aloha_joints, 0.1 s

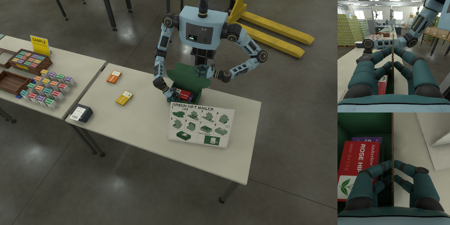R joints 16 15 -25 84 59 -78 19, 457 -42 858, 0 67 -75, 100 1 0, 0, tips 18 -8 127, 19 5 127, -19 5 127, -19 -8 127. L joints -15 54 -18 129 133 -50 -2, 299 52 1083, 0 -100 0, -100 0 0, 0, tips 19 7 131, 19 -10 131, -19 -9 131, -19 7 132. Torso joints 794. Base. Camera 1399 321 2190, -51 -24 -83, -37 93 -4
[-0.266, 0.946, -0.308, 2.244, 2.324, -0.867, -0.038, 0.00, 0.019, 0.007, 0.131, 0.019, -0.010, 0.131, -0.019, -0.009, 0.131, -0.019, 0.007, 0.132, 0.288, 0.261, -0.434, 1.464, 1.036, -1.362, 0.325, 0.00, 0.018, -0.008, 0.127, 0.019, 0.005, 0.127, -0.019, 0.005, 0.127, -0.019, -0.008, 0.127, 0.794, 0.000, 0.000, 0.000]

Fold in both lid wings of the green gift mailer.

[-0.221, 0.960, -0.345, 2.221, 2.349, -0.860, 0.086, 0.00, 0.019, -0.014, 0.119, 0.019, 0.020, 0.113, -0.019, 0.019, 0.113, -0.019, -0.021, 0.113, 0.288, 0.261, -0.433, 1.463, 1.036, -1.361, 0.323, 0.00, 0.018, 0.007, 0.119, 0.019, -0.019, 0.110, -0.019, -0.019, 0.111, -0.019, 0.018, 0.111, 0.794, 0.000, 0.000, -0.001]
